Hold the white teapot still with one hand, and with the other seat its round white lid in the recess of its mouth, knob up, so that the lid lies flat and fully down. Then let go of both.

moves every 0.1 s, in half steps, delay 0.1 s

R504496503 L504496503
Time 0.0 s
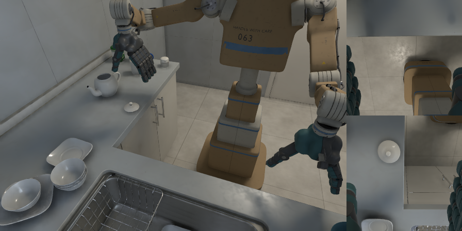C539 R444622483500600499593500463157t500404681i543593684m514593684r486593684l457593684e459588559 L601657363500600500407501537156t500597680i543407683m514407683r486407683l457407683e640617432

R504496503t500497499i500503499m500503499r500503499l500503499
Rt500490494i500510495m500510495r500510495l500510495
Rt500481487i500520488m500520488r500520488l500520488
Rt500477483i500522486m500522486r500522486l500522486
Rt500480484i500519487m500519487r500519487l500519487
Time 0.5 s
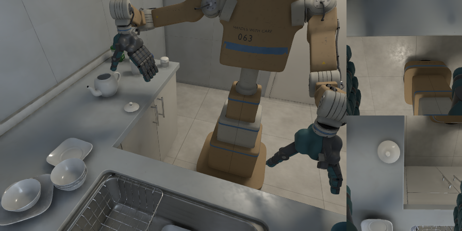C539 R445622483500600499593500463157t500390672i543611674m514611674r486611674l457611674e459588559 L601657363501600500407501537156t500597680i543407683m514407683r486407683l457407683e640617432

hold
hold
hold
R499498506t500500501i500500499m500500499r500500499l500500499
R482502521498500500500t500507506i500493503m500493503r500493503l500493503
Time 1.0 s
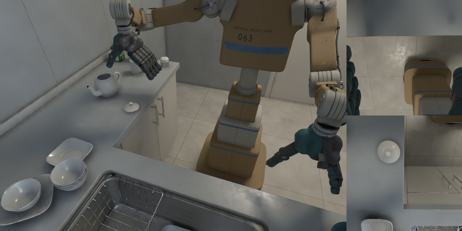C539 R444623483500600499593500463157t500377661i543621666m514621666r486621666l457621666e459587559 L601657363501600500407501537156t500597680i543407683m514407683r486407683l457407683e640617432

R463510538496498499500t500512510i500487508m500487508r500487508l500487508
R442516559496496499500t500512510i500487509m500487509r500487509l500487509
R430522571494494497500t500514510i500489508m500489508r500489508l500489508
R421524577492492497500t500507505i500494504m500494504r500494504l500494504
R418524579491492496500t500504503
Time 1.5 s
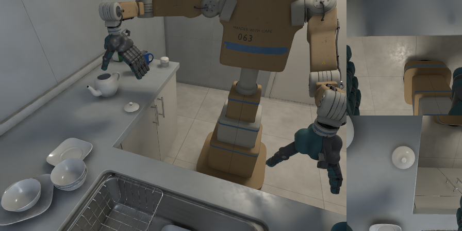C539 R427629498503600496594496467157t500391673i543605676m514605676r486605676l457605676e461571576 L601657363501600500407501537156t500597680i543407683m514407683r486407683l457407683e640617432

R416524578491492496500t500509505i500496502m500496502r500496502l500496502
R416524578490492498500t500503502i500498502m500498502r500498502l500498502
R418526579490492498500t500508504i500497501m500497501r500497501l500497501
R421524577492492499500t500517508i500493503m500493503r500493503l500493503
R428522572494492501500t500499500i500499501m500499501r500499501l500499501
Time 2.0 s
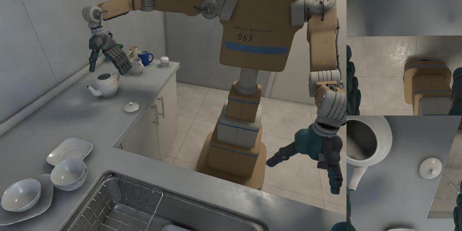C539 R402636518508599487596489476157t500400678i543600679m514600679r486600679l457600679e462570580 L601657363501600500407501537156t500597680i543407683m514407683r486407683l457407683e640617432

R436520561494494501500i500501500m500501500r500501500l500501500
R448518551496496501500t500493496
R460516541498496500500
R470512533
R480508523502498502500
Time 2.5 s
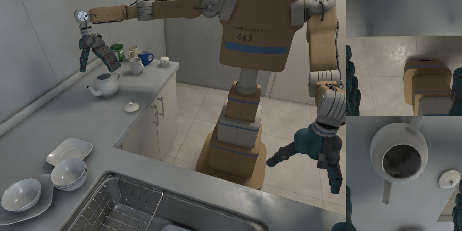C539 R387642532511598483597486481157t500397676i543601679m514601679r486601679l457601679e460580569 L601657363501600500407501537156t500597680i543407683m514407683r486407683l457407683e640617432

R494502513
hold
hold
hold
R513514498500502500500
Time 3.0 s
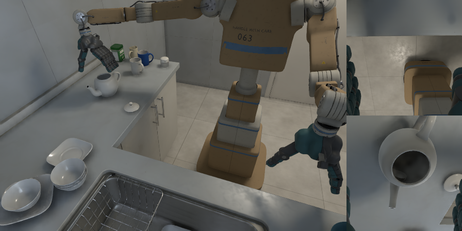C539 R385643533510598484597487481157t500396676i543601679m514601679r486601679l457601679e459580567 L602657363501600500407501537156t500597680i543407683m514407683r486407683l457407683e640617432

R516532499500502498500
R518548501501502496500 L502498502
R518556501501502496500
R520560502
R521558506
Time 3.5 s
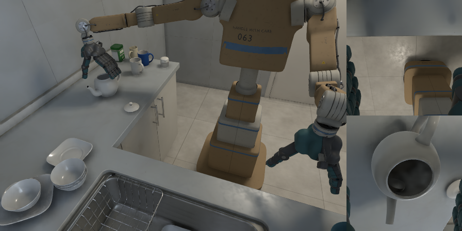C539 R388657533513598484597484480157t500396675i543601679m514601679r486601679l457601679e460587566 L601657363501600500407501537156t500597680i543407683m514407683r486407683l457407683e640617432

R521550510500500500500
R518544511
R515536509
R513528506
R511520506
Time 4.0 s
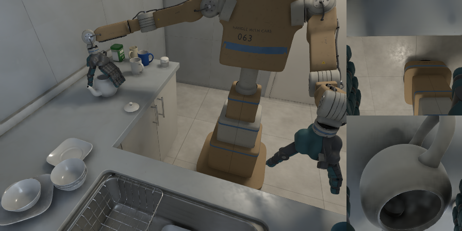C539 R390670535513598484597484480157t500396675i543601679m514601679r486601679l457601679e462593569 L601657363501600500407501537156t500597680i543407683m514407683r486407683l457407683e640617432

R511512506
R509504504
hold
hold
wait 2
R508494503
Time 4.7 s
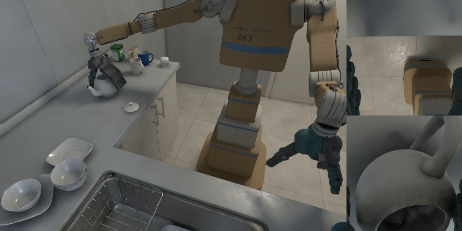C539 R391672535513598484597484480157t500396675i543601679m514601679r486601679l457601679e462595569 L601657363501600500407501537156t500597680i543407683m514407683r486407683l457407683e640617432

R511490504
R511490504
R509492504
hold
hold
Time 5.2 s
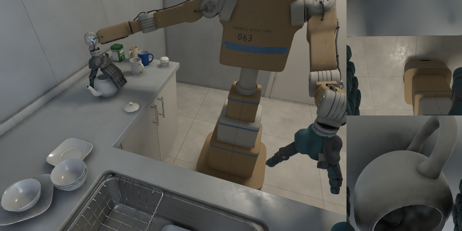C539 R392672536513598484597484480157t500396675i543601679m514601679r486601679l457601679e463594571 L601657363501600500407501537156t500597680i543407683m514407683r486407683l457407683e640617432

R506494501t500499500i500499501m500499501r500499501l500499501
Rt500504503i500493504m500493504r500493504l500493504
Rt500509505i500488504m500488504r500488504l500488504
Rt500512504i500488503m500488503r500488503l500488503
Rt500512503i500491501m500491501r500491501l500491501
Rt500510502i500490501m500490501r500490501l500490501
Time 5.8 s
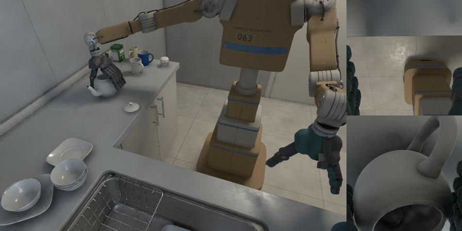C539 R392672536513598484597484480157t500404680i543589683m514589683r486589683l457589683e463594571 L601657363501600500407501537156t500597680i543407683m514407683r486407683l457407683e640617432

Rt500505501i500487500m500487500r500487500l500487500
Rt500498500i500488500m500488500r500488500l500488500
Rt500497500i500489500m500489500r500489500l500489500
Rt500509503i500501501m500501501r500501501l500501501
Rt500525506i500497502m500499502r500499502l500497502
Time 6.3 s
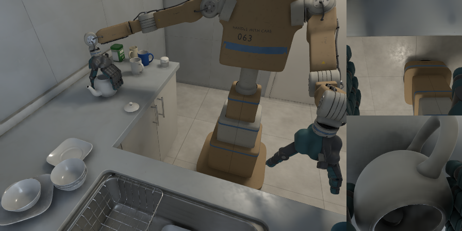C539 R392672535513598484597484480142t500406680i543574683m514574683r486574683l457574683e463594571 L601657363501600500407501537156t500597680i543407683m514407683r486407683l457407683e640617432

Rt500538507i500491502m500493502r500493502l500491502
Rt500535505i500488502m500488502r500488502l500488502
Ri500487502m500485502r500485502l500487502
R508492501m500483502r500483502 L504496503
R507480497 L495496507497502504500
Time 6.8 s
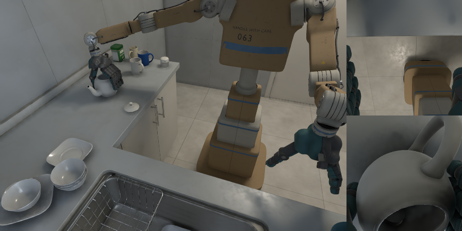C539 R392672536513598484597484480133t500418682i543577684m514577684r486577684l457577684e462594571 L601657363501600500407501537156t500597680i543407683m514407683r486407683l457407683e640617432

R506464491 L484496511495504505500
R503448470 L477494516494506509500
R504440444500502502500 L472494517492508511500
R504450411500506502500 L468494519490512512500
R504468391500508500500 L464496520489514516500
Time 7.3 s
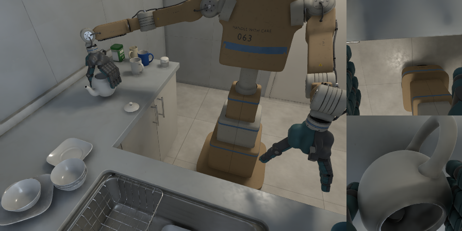C539 R391662523512598484596485478131t500419682i543575684m514575684r486576684l457575684e461591566 L594657366492599493410496544156t500597680i543407683m514407683r486407683l457407683e640623436

R508482379500510500500 L461496521489514518500
R514484379500510502500 L461496521486514520500
R522484382498510502500 L465492524484516519500
R527484385498512502500 L467492524484516519500
R534486384498514502500 L468494521486516522500
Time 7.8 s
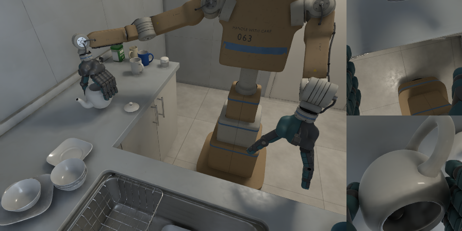C539 R394660489511598484593484468131t500419682i543575685m514575685r486575685l457575685e461595541 L582656372474595481419489558156t500597680i543407683m514407683r486407683l457407683e641633445

R537488385498514502500 L468496519486516522500
R543488386498514500500 L470496519486516520500
R549488389498514500500 L470494519484516519500
R554490392498514502500 L470494519484516521500
R560490395500514502500 L472496519486516522500
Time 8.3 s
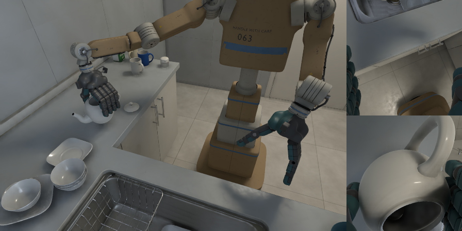C539 R405659457509598482588484455131t500419682i543575685m514575685r486575685l457575685e467596521 L572655376453584474432485572156t500597680i543407683m514407683r486407683l457407683e643641454

R566490398498514502500 L470496519486516520500
R569490399498516502500 L470494517484516519500
R573492404498516500500 L470494517484516521500
R579490405498514500500 L470496517484516521500
R585492412498514500500 L470496519486516520500
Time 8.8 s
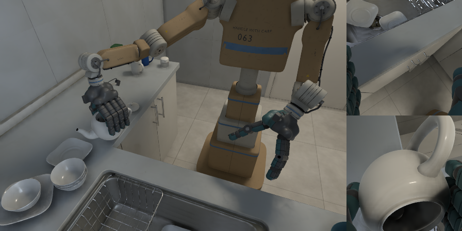C539 R424659429506598482580485442131t500419682i543575685m514575685r486575685l457575685e476599504 L563654380435570471447485584156t500597680i543407683m514407683r486407683l457407683e645647463

R589492415498514500500 L470496519486516520500
R590494419498514500500 L470496517484514521500
R594492420498512502500 L468496517484514519500
R599494425498512502500 L470496519487514518500
R602494429498512500500 L470494519489514518500
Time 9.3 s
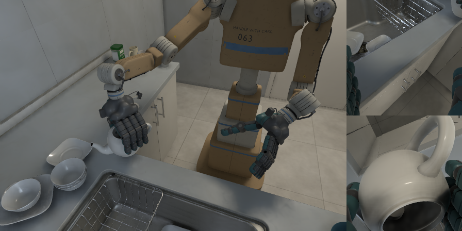C539 R448659405502598481571485432131t500419682i543575685m514575685r486575685l457575685e489603491 L553654384420553473462490592156t500597680i543407683m514407683r486407683l457407683e644651470

R604494434498512500500 L470496517489512516500
R607496438498510500500 L471496515489512514500
R606498444498508500500 L473496515489512514500
R603498450498508500500 L473496515492510513500
R595502459498506500500 L475494516492508511500
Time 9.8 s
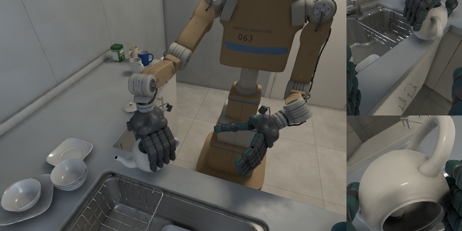C539 R476661388500598480564484425131t500419682i543575685m514575685r486575685l457575685e504605480 L544654388411539478474496596156t500597680i543407683m514407683r486407683l457407683e642652473

R583506469500504500500 L475494516492508509500
R561514479500502500500 L479496514494506509500
R543524488 L482496511497504508500
R523528498498500500500 L484496509497504506500
R509520504 L486494510497504504500
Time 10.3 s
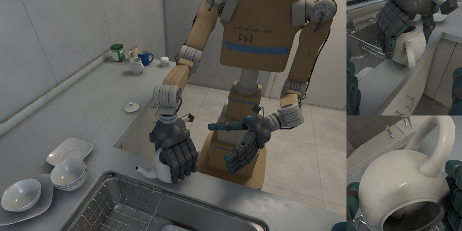C539 R491667381500598480562484423131t500419682i543575685m514575685r486575685l457575685e514606476 L538653391407531481480499598156t500597680i543407683m514407683r486407683l457407683e638652475

R503514507 L495496507498502502500
R503520507t500527504 L500496502
R503522507
R503526505t500530504m500489501r500489501
hold
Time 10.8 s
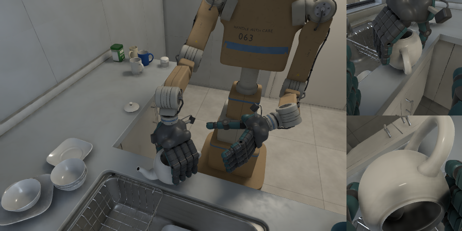C539 R491668381500598478562483424131t500418682i543574684m514574684r486575684l457574684e514606476 L537653392407531482481500598156t500597680i543407683m514407683r486407683l457407683e638652475

R503526507
hold
R503526505
hold
hold
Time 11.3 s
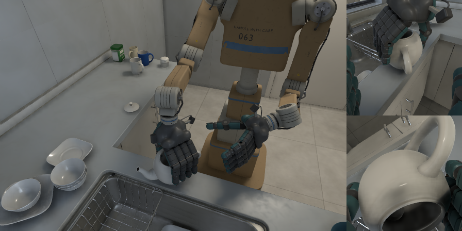C539 R491668381500598478562483424131t500419682i543575684m514575684r486575684l457575684e514605475 L537653392407531481481500598156t500597680i543407683m514407683r486407683l457407683e638651474

hold
hold
hold
L502496500
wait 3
R503526507504502499500t500516503i500494501m500494501r500494501l500494501
R503522507t500501500i500499500m500499500r500499500l500499500
R503518507t500499500i500501500m500501500r500501500l500501500
R504504509t500499501i500501500m500501500r500501500l500501500
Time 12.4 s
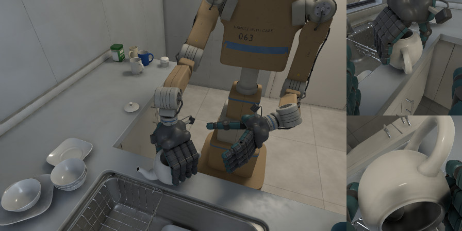C539 R491669381500598479562483423134t500416681i543576684m514576684r486576684l457576684e514605475 L537653391407531481480500598156t500597680i543407683m514407683r486407683l457407683e638652474

R506478513t500500501i500502500m500502500r500502500l500502500
R505460519t500500501i500502500m500502500r500502500l500502500
R504438521t500493500i500510500m500510500r500510500l500510500
R504426521t500486497i500516499m500517499r500517499l500516499 L503494505
R503420519502498500500t500484495i500518497m500518497r500518497l500518497
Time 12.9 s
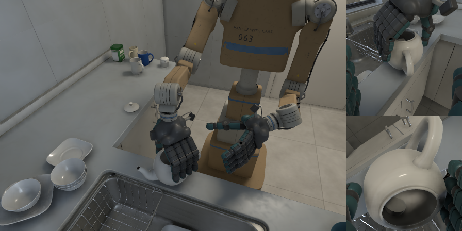C539 R491660383500598479562483423148t500411682i543584684m514584684r486584684l457584684e512609478 L537652391407531481481500598156t500597680i543407683m514407683r486407683l457407683e638652475

R503424517t500489496
R503434515t500495498
R502446513i500502499m500502499r500502499l500502499
R502466509i500501499m500501499r500501499l500501499
hold
